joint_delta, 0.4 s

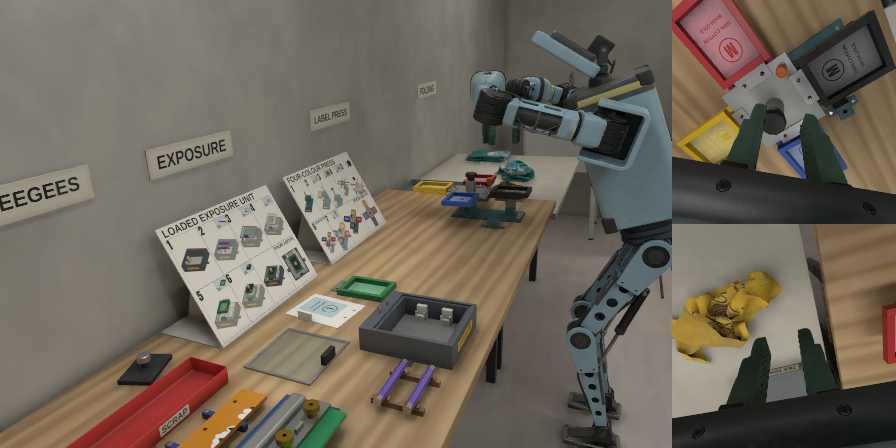R joints 118 61 -81 124 -78 101 -112, 384 -271 225, 0 0 -100, 5 100 0, 26. L joints 125 18 -84 98 -74 99 -55, 429 32 271, 0 0 -100, -68 74 0, 32. Torso joints 459. Base. Camera 12 1979 609, 46 -83 -31, -88 -46 -6

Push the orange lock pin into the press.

done
